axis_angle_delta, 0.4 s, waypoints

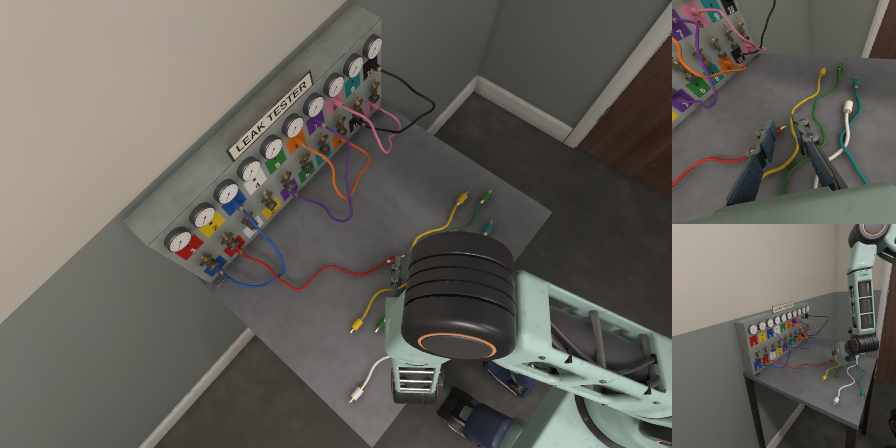R 420 -1 68, 50 -66 -56, -80 -61 0, 29. Base. Camera 319 224 938, 30 -21 -93, -75 -65 -10

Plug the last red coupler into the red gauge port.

position: 3.4 2.9 0.0; rotation: 0.00 0.00 -1.00 27.4
